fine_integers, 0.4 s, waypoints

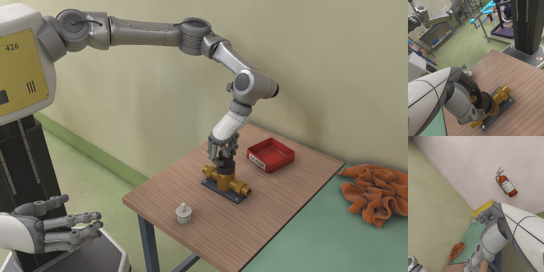R 677 -85 1129, -2 98 -18, 99 4 11, 104, tips 9 -10 133, 25 112 135, 7 113 135, -11 113 131. L 562 421 929, 1 15 -99, 8 98 15, 37, tips 14 -24 134, 26 -77 136, 7 -76 135, -11 -46 60. Base. Camera 1276 -285 1665, -63 55 -55, 67 74 -3
67741,-8518,112950,-12658,-14427,-11798,10370,876,-994,13308,2490,11223,13493,654,11267,13535,-1140,11307,13135,56181,42135,92857,1327,31277,2413,3671,1415,-2360,13400,2561,-7678,13551,669,-7624,13533,-1095,-4628,5979,0,0,0

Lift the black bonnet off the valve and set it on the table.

67739,-8530,112947,-12649,-14427,-11811,10370,877,-993,13308,2491,11221,13493,655,11266,13535,-1140,11305,13136,56216,42052,97091,7162,30139,2585,2170,1516,-5166,12600,2404,-6093,13171,669,-6324,13034,-1096,-4631,5971,-2,2,-2
